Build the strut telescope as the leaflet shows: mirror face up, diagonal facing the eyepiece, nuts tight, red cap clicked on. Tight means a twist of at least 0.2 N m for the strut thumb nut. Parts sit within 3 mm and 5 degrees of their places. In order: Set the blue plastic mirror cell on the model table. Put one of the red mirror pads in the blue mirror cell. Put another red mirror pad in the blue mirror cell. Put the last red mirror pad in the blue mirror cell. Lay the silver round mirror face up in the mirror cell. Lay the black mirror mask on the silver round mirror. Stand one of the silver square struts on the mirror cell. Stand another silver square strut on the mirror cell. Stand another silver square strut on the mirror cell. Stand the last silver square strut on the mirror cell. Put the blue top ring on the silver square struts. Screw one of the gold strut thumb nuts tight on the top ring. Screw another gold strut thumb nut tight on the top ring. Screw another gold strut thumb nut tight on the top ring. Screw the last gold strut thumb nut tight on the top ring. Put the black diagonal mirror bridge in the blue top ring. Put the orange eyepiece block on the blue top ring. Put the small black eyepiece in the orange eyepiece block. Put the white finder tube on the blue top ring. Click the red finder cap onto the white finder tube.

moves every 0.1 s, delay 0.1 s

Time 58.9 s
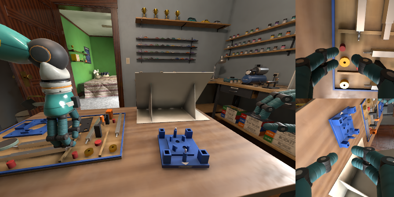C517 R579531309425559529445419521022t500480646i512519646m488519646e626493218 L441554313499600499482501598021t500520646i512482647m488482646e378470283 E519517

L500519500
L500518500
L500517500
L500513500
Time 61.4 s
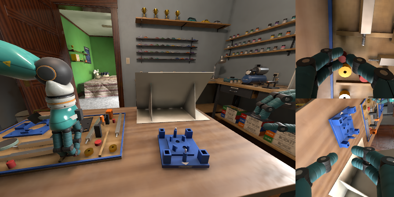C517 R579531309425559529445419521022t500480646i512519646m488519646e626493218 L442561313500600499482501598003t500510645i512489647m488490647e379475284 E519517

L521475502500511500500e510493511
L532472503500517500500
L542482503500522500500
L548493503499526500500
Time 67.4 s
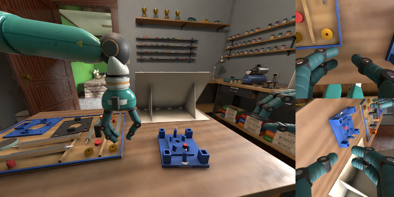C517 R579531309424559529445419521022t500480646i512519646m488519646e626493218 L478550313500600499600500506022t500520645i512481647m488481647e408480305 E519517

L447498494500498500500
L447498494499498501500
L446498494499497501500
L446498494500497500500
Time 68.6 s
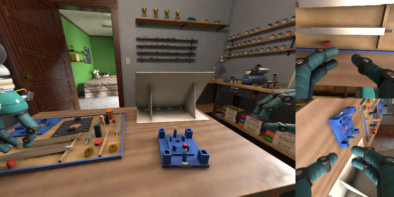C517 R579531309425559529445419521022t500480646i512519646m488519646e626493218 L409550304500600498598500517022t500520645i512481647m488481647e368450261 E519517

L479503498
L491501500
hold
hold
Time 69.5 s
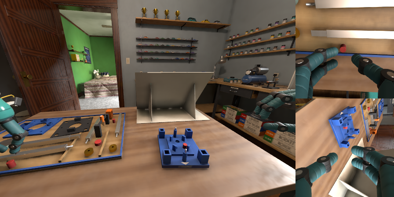C517 R579531310425559529445419521022t500480646i512519646m488519646e626493218 L402556303500600499598500518022t500520645i512481647m488481647e368449259 E519517

L500517500
L500516500
L500510500
hold
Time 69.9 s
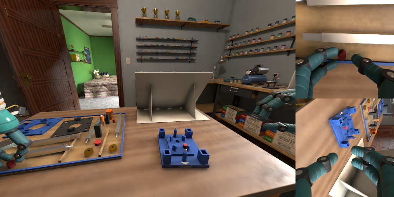C517 R579531309425559529445419521022t500480646i512519646m488519646e626493218 L402563303500600498598500519022t500520645i512481647m488481647e368454262 E519517

hold
Lt500496500i500505500m500505500
Lt500495500m500506500
Lt500495500i500506500
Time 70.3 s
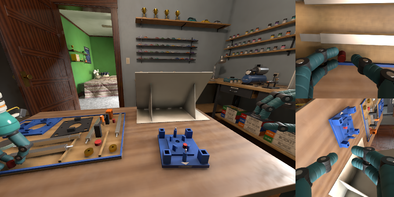C517 R579531309425559529445419521022t500480646i512519646m488519646e626493218 L402564303500600499598500519018t500518645i512483647m488483647e368454263 E519517

Lt500495500i500506500m500506500
Lt500495500i500506500m500506500
Lt500495500i500506500m500506500
Lt500498500i500506500m500506500
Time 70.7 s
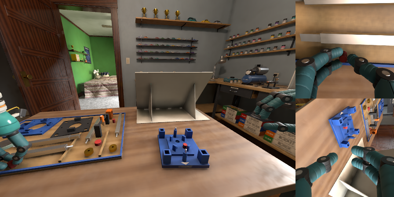C517 R579531309425559529445419521022t500480646i512519646m488519646e626493218 L402564303500600499598500519006t500512646i512489647m488489647e368454263 E519517

Lt500498499i500502499m500503499
Lt500495497i500503497m500504497
Lt500493497i500503498m500504497
Li500504499m500505498
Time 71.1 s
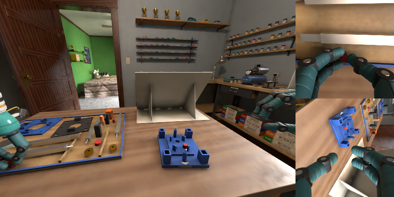C517 R579531309425559529445419521022t500480646i512519646m488519646e626493218 L402564303500600499598500519004t500512645i512491646m488490647e368454263 E519517

Li500504499
Lm500506498
hold
hold
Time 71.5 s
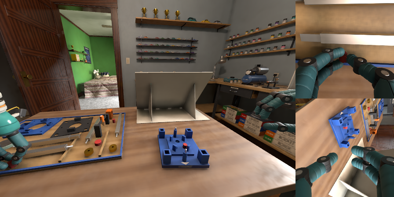C517 R579531309425559529445419521022t500480646i512519646m488519646e626493218 L402564303500600499598500519003t500511645i512491647m488490647e368454263 E519517

L500493500
L502486500
L508482501500499500500
L516482503500497500500
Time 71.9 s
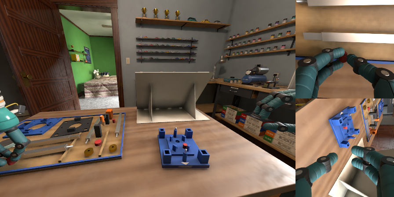C517 R579531309425559529445419521022t500480646i512519646m488519646e626493218 L403560303500600499598500519003t500511645i512491647m488490647e368452261 E519517

L529484506500494500500
L541487508500492500500
L547491509500490500500e510518527
L551494510500489500500e513522533
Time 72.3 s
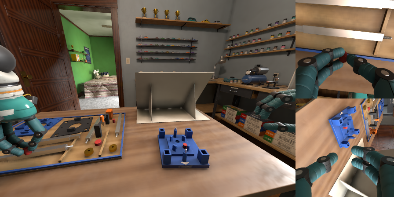C517 R579531310425559529445419521022t500480646i512519646m488519646e626493218 L417554306500600499596500528003t500511645i512491647m488490647e368454265 E519517

L552496510500489500500
L551497509500488500500
L551496509500488500500
L552496509500488500500
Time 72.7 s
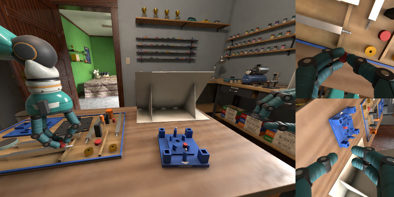C517 R577530307425559531445419522022t500480646i512519646m488519646e623493214 L437551310499600499590501543003t500511645i512491647m488490647e373464280 E519517

L552496510501488500500
L552496510501488500500e538516532
L552496509500488500500
L551496509500489500500
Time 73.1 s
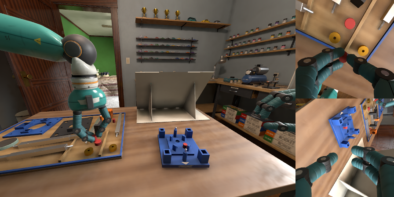C517 R579531310425559529445419521022t500480646i512519646m488519646e627493218 L462550315499600499580501560003t500511645i512491647m488490647e390474294 E519517

L551497509500489500500
L552496510501488499500
L552496509501488499500
L551496509500489500500
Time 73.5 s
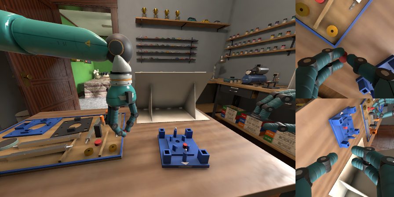C517 R579531309425559529445419521022t500480646i512519646m488519646e626493218 L484549320500600499569501573003t500511645i512491647m488490647e409480305 E519517

L551496509500489500500
L551497509500488500500
L551500509501488500500
L550504509501489499500
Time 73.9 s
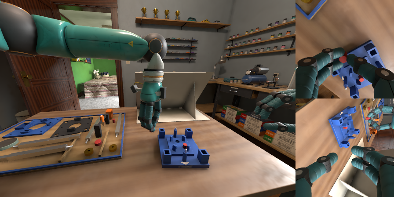C517 R579531309425559529445419521022t500480646i512519646m488519646e626493218 L506547324499600498555502584003t500511645i512491647m488490647e431482310 E519517

L545512508501489499500
L539519507501490500500
L530521506501493500500
L520518504501495499500
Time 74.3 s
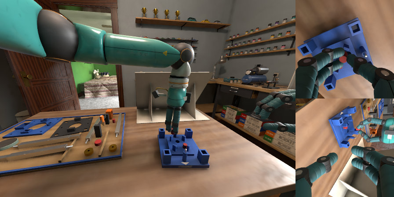C517 R579531309425559529445419521022t500480646i512519646m488519646e626493218 L525553327499600499541502591003t500511645i512491647m488490647e452486309 E519517

L509511502501497499500
L502504500
hold
L500500500
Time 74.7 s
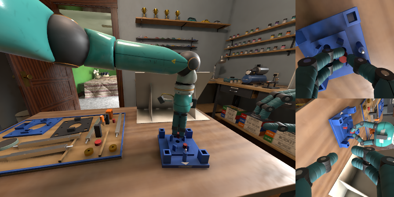C517 R579531309425559529445419521022t500480646i512519646m488519646e626493218 L529557328499600500538501593003t500511645i512491647m488490647e458489308 E519517

L500501500
L500505499499498500500
L499509499499497500500
L499510499500497500500
L500510500
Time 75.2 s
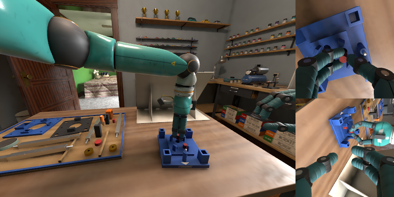C517 R579531309425559529445419521022t500480646i512519646m488519646e626493218 L528559328499600499536501593003t500511645i512491647m488490647e458490307 E519517

L500509500
L500507500
hold
L500501500
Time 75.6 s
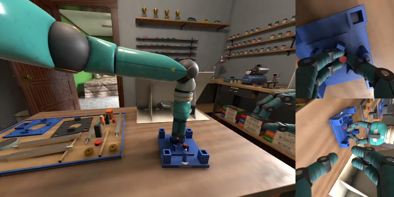C517 R579531309425559529445419521022t500480646i512519646m488519646e626493218 L528563328500600499534501594003t500511645i512492647m488490647e458492307 E519517

hold
hold
Lt500497499i500502499m500503499
Lt500499500i500500501m500500501
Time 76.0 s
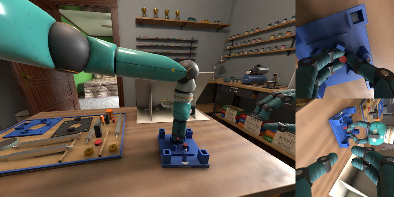C517 R579531309425559529445419521022t500480646i512519646m488519646e626493218 L528563328500600499534501594003t500511645i512492647m488491647e458492307 E519517

Lt500502500i500498500m500498500
Lt500503500i500497500m500497500
Lt500504500i500496500m500496500
Lt500504500i500496500m500496500
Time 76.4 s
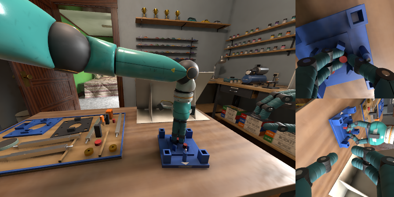C517 R579531309425559529445419521022t500480646i512519646m488519646e626493218 L528563328500600499535501594006t500513645i512490647m488489647e458492307 E519517

Lt500504500i500497500m500496500
Lm500496500
Lt500503500
Lt500503500m500497500
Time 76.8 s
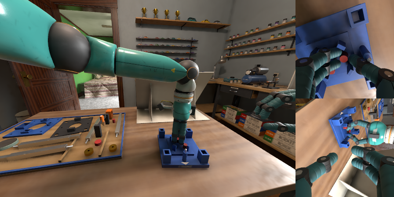C517 R579531309425559529445419521022t500480646i512519646m488519646e626493218 L529563328500600499535501594012t500516645i512487647m488486647e458492307 E519517

hold
L499500500t500503501m500499500
L499496499t500501501i500498500m500501500
L499489500t500499500i500501499m500503499
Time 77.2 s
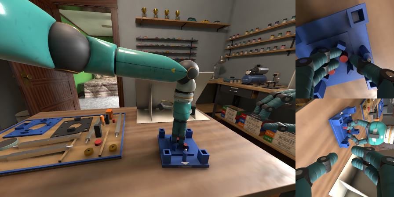C517 R579531310425559529445419521022t500480646i512519646m488519646e626493218 L528563327500600499535501594016t500517645i512486647m488483647e458492307 E519517

L498483501i500501499m500502499
L496481502t500500499i500499500m500499500
L490478505500498500500t500502500i500496500m500497500
L481472511500495500500t500503501i500495501m500496501
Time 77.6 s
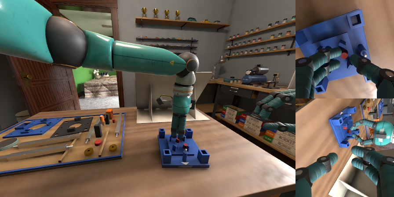C517 R579531309425559529445419521022t500480646i512519646m488519646e626493218 L527557328500600499535501594014t500517645i512486646m488485646e456489308 E519517

L470474517499493500500
L460482522499491500500
L454492524500490500500t500501500
L452499526500489500500i500499500
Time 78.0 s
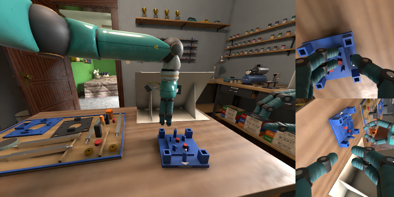C517 R579531309425559529445419521022t500480646i512519646m488519646e626493218 L515547335500600499525501597021t500520646i512482647m488481647e445483311 E519517

L453502526499489500500
L453503526500489500500
L452504526500489501500
L452506526500490501500
